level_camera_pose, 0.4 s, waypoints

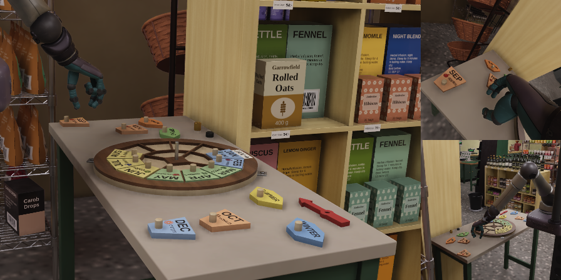R -320 348 1611, 0 100 2, 77 -1 64, 31, tips 15 24 124, 24 70 125, 6 70 125, -10 40 66, -21 39 60. Base. Camera 437, 1 26 97, 100 -5 0
R420587653500600502577499564031t500500500i500500500m500500500r500500500l500500500 B500500500

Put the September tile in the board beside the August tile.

R402592676500600500600500508031i500501500m500501500
